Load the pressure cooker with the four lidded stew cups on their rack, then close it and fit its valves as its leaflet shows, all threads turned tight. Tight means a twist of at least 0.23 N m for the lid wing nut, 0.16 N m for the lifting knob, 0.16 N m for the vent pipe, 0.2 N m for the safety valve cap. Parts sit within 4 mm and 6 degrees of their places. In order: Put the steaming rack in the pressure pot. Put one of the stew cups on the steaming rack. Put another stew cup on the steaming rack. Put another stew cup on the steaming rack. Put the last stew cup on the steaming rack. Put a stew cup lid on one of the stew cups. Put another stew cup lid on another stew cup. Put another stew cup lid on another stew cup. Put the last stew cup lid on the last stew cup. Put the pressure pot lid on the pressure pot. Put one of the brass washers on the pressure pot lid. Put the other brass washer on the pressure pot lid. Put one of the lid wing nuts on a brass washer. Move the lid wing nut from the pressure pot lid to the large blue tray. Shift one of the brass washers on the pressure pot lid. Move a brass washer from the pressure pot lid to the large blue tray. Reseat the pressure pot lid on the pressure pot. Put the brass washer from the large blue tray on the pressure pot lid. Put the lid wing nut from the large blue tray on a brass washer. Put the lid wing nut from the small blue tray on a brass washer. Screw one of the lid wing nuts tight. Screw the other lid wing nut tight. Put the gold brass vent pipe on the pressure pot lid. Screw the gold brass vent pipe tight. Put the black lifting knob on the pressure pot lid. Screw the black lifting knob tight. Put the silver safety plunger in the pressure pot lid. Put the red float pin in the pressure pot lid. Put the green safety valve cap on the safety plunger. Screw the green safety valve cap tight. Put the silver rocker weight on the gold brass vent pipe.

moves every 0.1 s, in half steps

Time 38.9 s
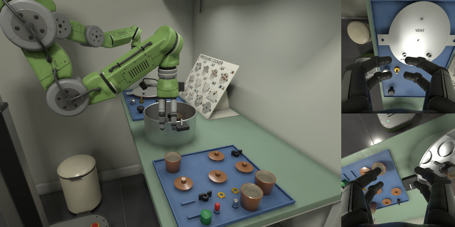C524 R499578407500600501507499600072t519456647i518544647m482544646r482456646e434543378 L448579571500600499595500530024t518520631i518480631m482480631r482520631e406515507

R516562391497560503500e486536462
R516574419498544501500e489550474 Le503592503
R510574448497528499500e493548483 Le495544493
R505552472499514498500e495534493 Le500486496
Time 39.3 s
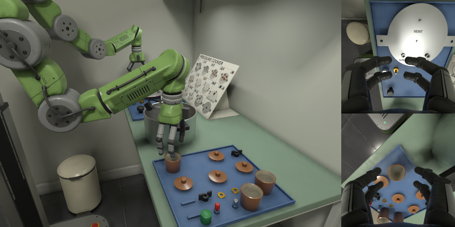C524 R502592393499600500534500594072t519456647i518544647m482544646r482456646e431551372 L449579572500600500595500530024t518520631i518480631m482480631r482520631e407529508

R500532485e499528498
R499516494e504526500
R499506498e508522503 Le501486502
Re508520503 Le502468499
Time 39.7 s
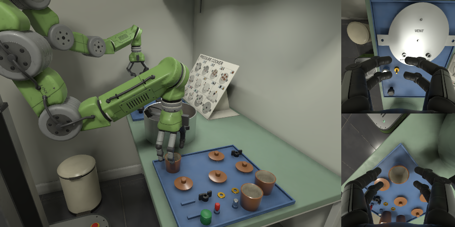C524 R502596392500600500535500594072t519456647i518544647m482544646r482456646e431557372 L448579572500600500595500530024t518520631i518480631m482480631r482520631e406527507

Re511518504 Le503482501
Re511518504 Le503504503
Re511516504 Le503512503
Re506510504 Le503510503
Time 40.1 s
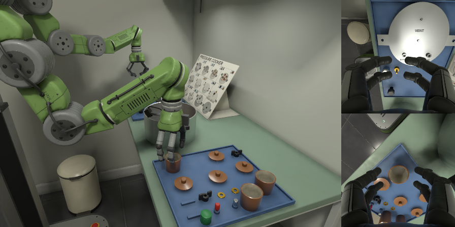C524 R502596392500600500535500594072t519456647i518544647m482544646r482456646e432561372 L448579571500600500595500530024t518520631i518480631m482480631r482520631e406526507

hold
hold
R499506498t499504500i500496500m500495500r500505500
R501514497t499505500i500495500
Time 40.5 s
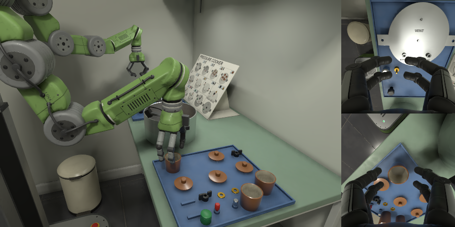C524 R502597392499600500535500594069t518458647i518542647m482542647r482458646e432561372 L448579572500600500595500530024t518520631i518480631m482480631r482520631e406526507

R503522497t500505500i500495500m500495500r500505500
R504526498t500505500i500495500m500495500r500505500
R502524499t500505500i500495500m500495500r500505500
R499516498t500505500i500495500m500495500r500505500
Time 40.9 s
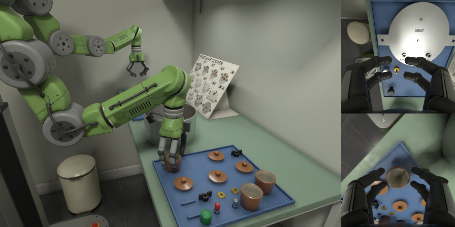C524 R503601392499600500535500594058t518463647i518537647m482537647r482463646e432561372 L448579572500600500595500530024t518520631i518480631m482480631r482520631e406526507

R498508496t500505500i500495500m500495500r500505500
Rt500505500i500495500m500495500r500505500
Rt500505500i500495500m500495500r500505500
Rt500505500i500495500m500495500r500505500
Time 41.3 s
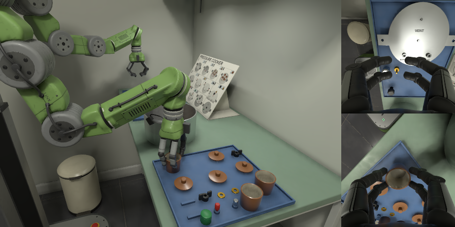C524 R502602392499600500535500594045t518470647i518531647m482531647r482469647e431561372 L448579572500600500595500530024t518520631i518480631m482480631r482520631e406526507

Rt500505500i500495500m500495500r500505500
Rt500501500i500494500m500495500r500505500
Rt500501500i500499500m500499500r500501500
Rt500507498i500490498m500491498r500509498
Rt500514496i500482495m500483495r500517495
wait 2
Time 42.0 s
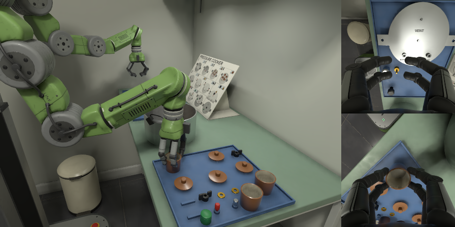C524 R503602392499600500535500594038t519473646i518527647m482527646r482473646e431561372 L448579572500600500595500530024t518520631i518480631m482480631r482520631e406526507

R499492498
R499486498
R499476498i500483495
R499470498
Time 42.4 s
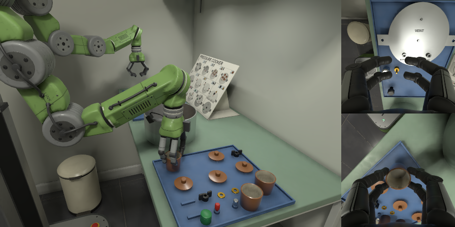C524 R503601392499600500535500594038t519474646i518527647m482527646r482474646e432561372 L448579572500600500595500530024t518520631i518480631m482480631r482520631e406526507

R499470498
R499478498t500513496i500481494m500482495r500517495
R499486498t500515496i500479493m500479494r500520494
Rt500516495i500477492m500477493r500522493
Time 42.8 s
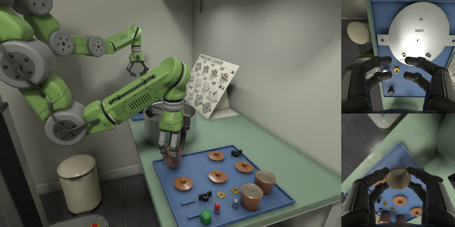C524 R503596392500600500535500594037t519474646i518527647m482527646r482474646e433561372 L448579572500600500595500530024t518520631i518480631m482480631r482520631e406526507

hold
hold
R498498501
R494490502
R491482504
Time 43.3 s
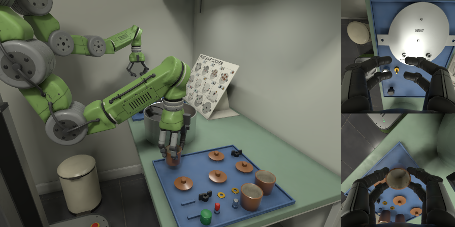C524 R502595392499600500535500594037t519474646i518527646m482526646r482474646e433560373 L448579571500600500595500530024t518520631i518480631m482480631r482520631e406526507

R491478504
R490480507
R482466523
R467444545
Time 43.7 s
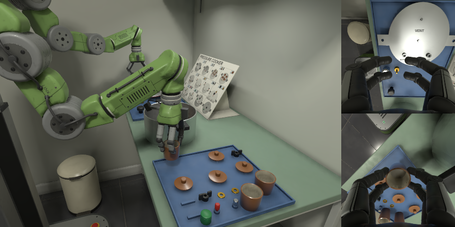C524 R501591394500600500535500594037t519474646i518527646m482526646r482474646e432556373 L448579572500600500595500530024t518520631i518480631m482480631r482520631e406524507

R450418571
R441392595
R440388615
R445402626 Le503518503
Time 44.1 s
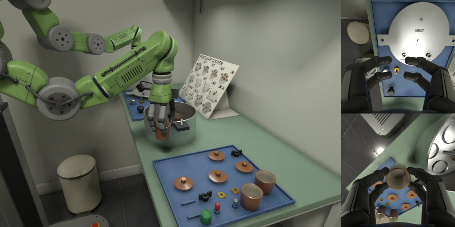C524 R494580406499600500535501594037t519474646i518527646m482526646r482474646e429542377 L448579571500600500595500530024t518520631i518480631m482480631r482520631e406524507

R460440626
R477474625
R491488621
R498494607
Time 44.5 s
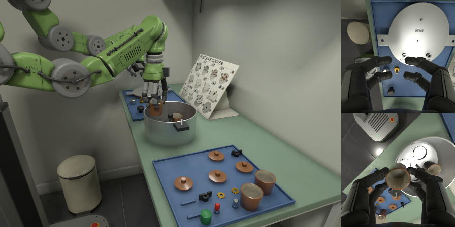C524 R486570436499600499535501594037t519474646i518527646m482526646r482474646e433534389 L449579572500600500595500530024t518520631i518480631m482480631r482520631e406526507

R501494580
R501494554
R500494526
R501494508
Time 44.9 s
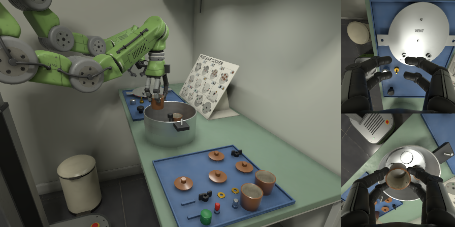C524 R487570448499600499535501594037t519474646i518527646m482526646r482474646e437534397 L449579572500600500595500530024t518520631i518480631m482480631r482520631e406526507

hold
hold
hold
Rt499516495i501477492m501478493r501522493
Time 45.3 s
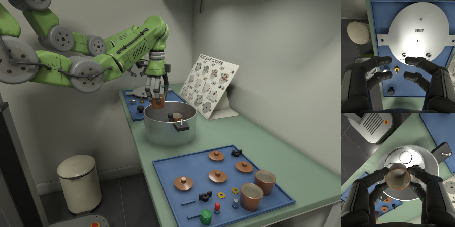C524 R487569449499600500535500594037t519474646i518527646m482526646r482474646e437534397 L448579571500600500595500530024t518520631i518480631m482480631r482520631e406526507

hold
Ri501477492m501478493r501522493
Ri501477492m501478493r501522493
Ri501477492m501478493r501522493
Ri501477492m501478493r501522493
R499498498i501477492m501478493r501522493
Ri501477492m501478493r501522493 B502498500
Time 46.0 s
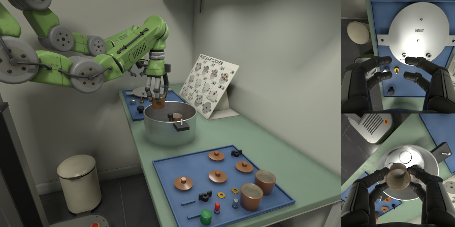C524 R487569449499600500535500594037t519474646i518527646m482526646r482474646e437534397 L448579572500600500595500530024t518520631i518480631m482480631r482520631e406526507

Ri501477492m501478493r501522493 B510491500
Ri501477492m501478493r501522493 B522480499
Ri501477492m501478493r501522493 B533470499
Ri501477492m501478493r501522493 B538466499
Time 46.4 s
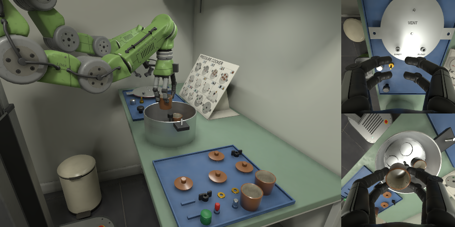C524 R498569444500600500535500594037t519474646i518527646m482526646r482474646e447534392 L459579567501600499595500530024t518520631i518480631m482480631r482520631e416526503

Ri501477492m501478493r501522493 B537467499
Ri501477492m501478493r501522493 B529474498
Ri501477492m501478493r501522493 B515486499
Ri502477492m502478493r501522493
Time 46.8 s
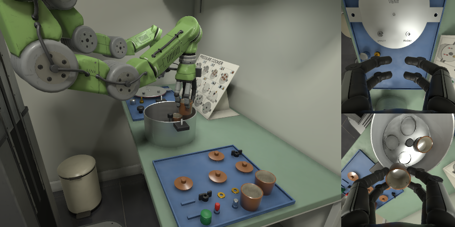C524 R515571437498600501536500593037t519474646i518527646m482526646r482474646e461534386 L476579559499600500596501530024t518520631i518480631m482480631r482520631e431526497

Ri502477492m502478493r502522493
Ri502477492m502478493r502522493 L485498504499498498500
Ri502477492m502478493r502522493
Ri502477492m502478493r502522493
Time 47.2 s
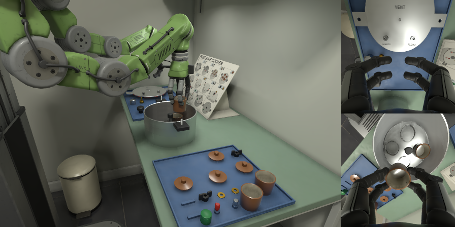C524 R509569439500600500535500594037t519474646i518527646m482526646r482474646e460534386 L471579562500600499595500531024t518520631i518480631m482480631r482520631e430526497

Ri502477492m502478493r502522493
Ri502477492m502478493r502522493
Ri502477492m502478493r502522493
Ri502477492m502478493r502522493
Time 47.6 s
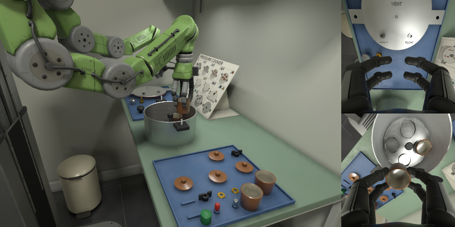C524 R512570438499600500536500593037t519474646i518527646m482526646r482474646e461534386 L473579561499600500595501530024t518520631i518480631m482480631r482520631e431526497

Ri502477492m502478492r502522492
R499500503500504500500i502477492m502478492r502522492
R506508513500512500500i502477492m502478493r502522493
R507520525500518500500i502477492m502478493r502522493e509504520
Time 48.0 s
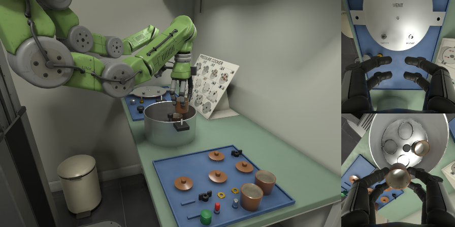C524 R511570440500600500540500592037t519474646i518527646m482526646r482474646e461534387 L473579561500600500595500530024t518520631i518480631m482480631r482520631e430526497

R503538533499518498500i502477492m502478493r502522493e505508522
R498554531499516498500i502477492m502478493r502522493e503518516
R495568519i502477492m502478493r502522493e498530505 Le501496502
R498568505i502477492m502478493r502522493e496530495
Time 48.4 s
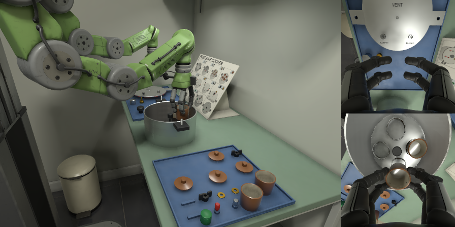C524 R512583446500600499548501588037t519474646i518527646m482526646r482474646e462538391 L473579561500600500595500530024t518520631i518480631m482480631r482520631e430527497

R498554496i502477492m502478493r502522493e494522492
R498536494i502477492m502478493r502522493
R498518496i502477492m502478493r502522493
R498508496502500499500i502477492m502478493r502522493
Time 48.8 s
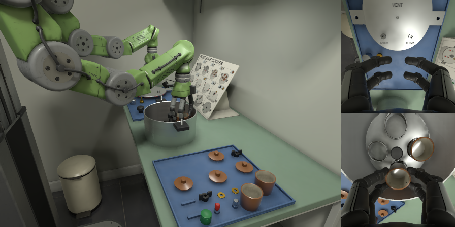C524 R512589446500600499548501588037t519474646i518527646m482526646r482474646e461541390 L473578561500600500595500530024t518520631i518480631m482480631r482520631e431527497

Ri502477492m502478493r502522493
Ri502477492m502478493r502522493
Ri502477492m502478493r502522493
Ri502477492m502478493r502522493
Ri502477492m502478493r502522493
Ri502477492m502478493r502522493
Ri502477492m502478493r502522493
Ri502477492m502478493r502522493
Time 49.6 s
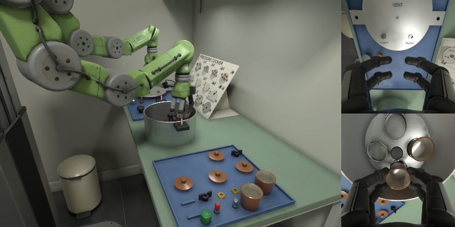C524 R512590446500600500548500588037t519474646i518527646m482526646r482474646e461541389 L473579561500600500595500530024t518520631i518480631m482480631r482520631e431527497

Ri502477492m502478493r502522493
Ri502477492m502478493r502522493
Ri502477492m502478493r502522493
R498500496i502477492m502478493r502522493
Ri502477492m502478493r502522493
R498498496i502477492m502478493r502522493
Ri502477492m502478493r502522493
Ri502477492m502478493r502522493
R501506497i502477492m502478493r502522493
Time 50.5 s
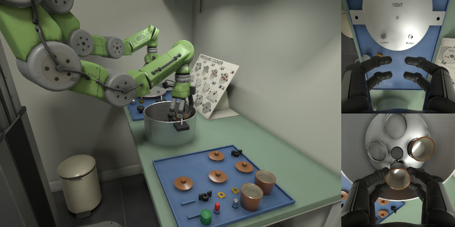C524 R512590446500600500548500588037t519474646i518527646m482526646r482474646e461542389 L473579561500600500595500530024t518520631i518480631m482480631r482520631e431527497

R501516497i502477492m502478493r502522493
R503522497t499516495i502477492m502478493r502522493
R504522498i502477492m502478493r502522493
R503518497i502477492m502478493r502522493
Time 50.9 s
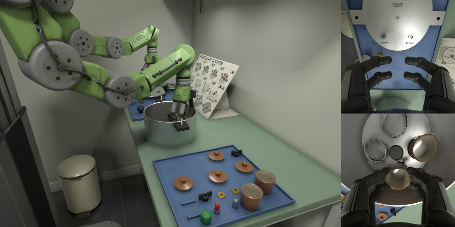C524 R513594446500600500548500588037t519474646i518527646m482526646r482474646e461543389 L473579561500600500595500530024t518520631i518480631m482480631r482520631e431527497

R501512497i502477492m502478493r502522493
R498510496i502477492m502478493r502522493
R497512499i502477492m502478493r502522493
R497516497i502477492m502478493r502522493
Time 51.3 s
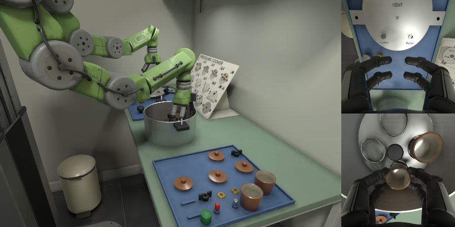C524 R513597446500600500548500588037t518474646i518527646m482527646r482474646e461544389 L473579561500600500595500530024t518520631i518480631m482480631r482520631e431527497

R498516496i502477492m502478493r502522493
R498510496i502477492m502478493r502522493
R499502498i502477492m502478493r502522493
Ri502478493m502478493r502522493
Ri502478493m502478493r502522493
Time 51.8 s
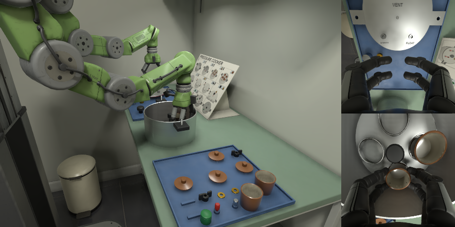C524 R513599446500600500548500588039t519473647i518528647m482527647r482473646e461544389 L473579561500600500595500530024t518520631i518480631m482480631r482520631e431527497

Rt499514495i502480493m502480493r502520493
Rt500507499i501491498m501491498r501509498
Rt500499500i500500501m500500501r500500501
R498500496i500501500m500501500r500499500
R498500496t500499500i500501500m500501500r500499500
Rt500498499i500502499m500502499r500498499
R499498498t500496500i500503500m500503500r500497500
R499496498t500490500i500510500m500510500r500490500
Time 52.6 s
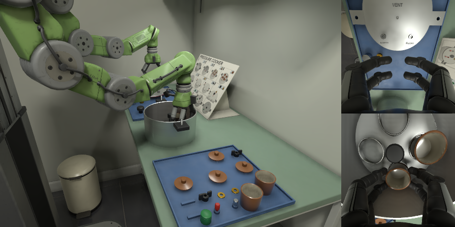C524 R513599446500600500548500588046t519469646i518531647m482531646r482470646e461544389 L473579561500600500595500530024t518520631i518480631m482480631r482520631e431527497

R498492496t500486500i500514500m500514500r500486500
R497480497i500512500m500512500r500487500
R497466497
R499446498r500497500
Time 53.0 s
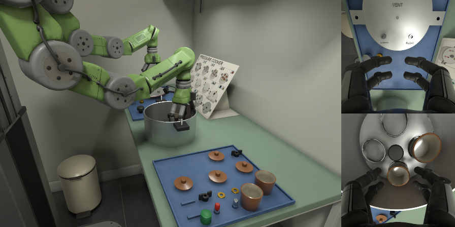C524 R513594445500600500548500588072t519456646i518544647m482543647r482456646e461543389 L473579561500600500595500530024t518520631i518480631m482480631r482520631e431527497

R501428497
R511424489500498500500
R527434476500494500500
R551454452498486501500
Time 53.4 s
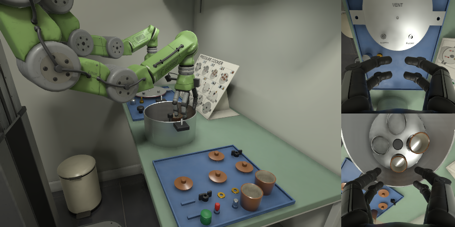C524 R515582444501600500547499588072t519456646i518544647m482544647r482456646e463539389 L473579561500600500595500530024t518520631i518480631m482480631r482520631e431527497

R576472428499480503500
R589490412501476502500
R593500406500474500500
R588510401499472498500
